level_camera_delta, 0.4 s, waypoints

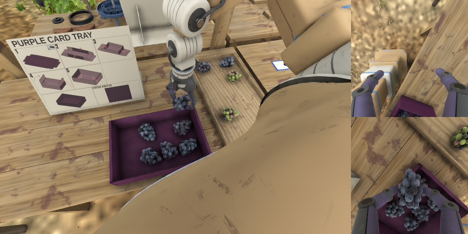R 22 461 336, 0 100 1, 79 0 -61, 49, tips 0 -32 146, 0 33 146. L -428 394 -60, 0 100 0, -66 0 75, 111, tips 0 64 146, 0 -63 147. Base. Head -40 59. Camera 584, 0 86 51, 100 0 0

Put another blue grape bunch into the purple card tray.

R435550421499488500485t500507499i500491498 L499500499500500500501t500500500i500500500 B500500500
